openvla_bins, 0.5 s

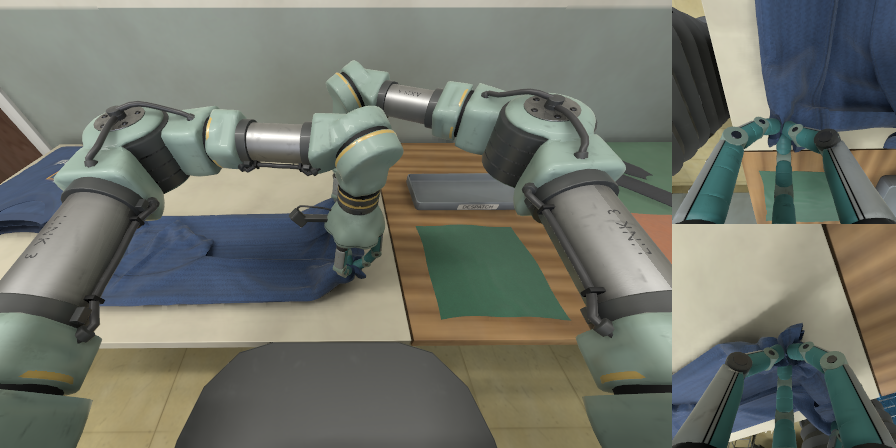R 23 -60 614, -2 70 71, 49 63 -61, 5, tips 0 -7 146, 9 7 146, -11 7 146. L 27 74 482, -3 71 71, -49 -63 61, 3, tips 0 5 147, 10 -6 147, -10 -6 147. Base. Head 0 45. Camera 1285, 0 -70 -71

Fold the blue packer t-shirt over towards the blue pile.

106 111 109 128 125 131 48 128 128 128 128 128 128 128 128 128 106 110 110 128 126 130 55 128 128 128 128 128 128 128 128 128 128 128 128 128 128
